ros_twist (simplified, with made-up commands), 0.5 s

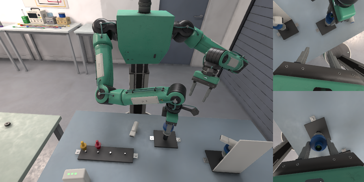R 544 96 119, 1 1 -100, 95 -30 0, 51. L 454 250 232, 24 -24 -94, -71 -70 0, 60. Camera 958 -109 676, -78 7 -62, 7 100 2

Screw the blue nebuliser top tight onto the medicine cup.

right_twist: {linear: {x: 0.000, y: 0.000, z: 0.000}, angular: {x: 0.00, y: 0.00, z: 0.01}}
right_gripper: {position: 0.066}
left_twist: {linear: {x: 0.000, y: -0.001, z: 0.000}, angular: {x: 0.00, y: 0.00, z: 0.00}}
left_gripper: {position: 0.060}
